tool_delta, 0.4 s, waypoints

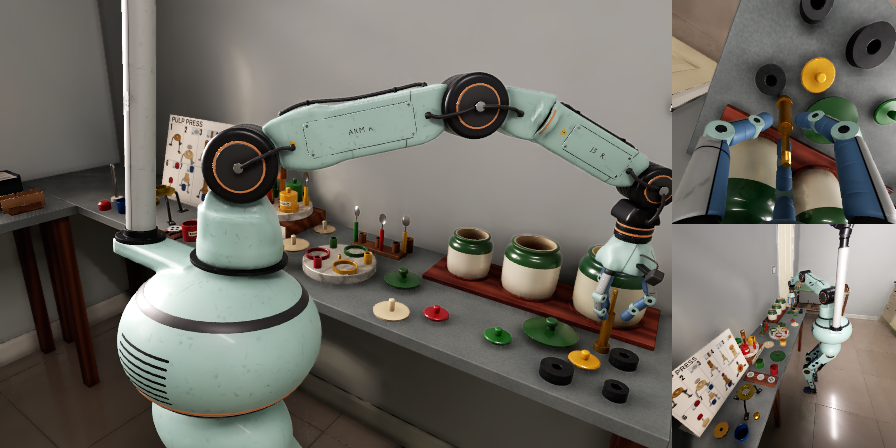R 539 471 798, -1 100 0, -84 -1 54, 30, tips 0 -23 147, 20 11 147, -20 12 147. Base. Camera 1322, 1 36 93, 100 -2 0

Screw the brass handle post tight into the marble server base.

R499500518500500500501t500501499i500500500m500500500 B500500500
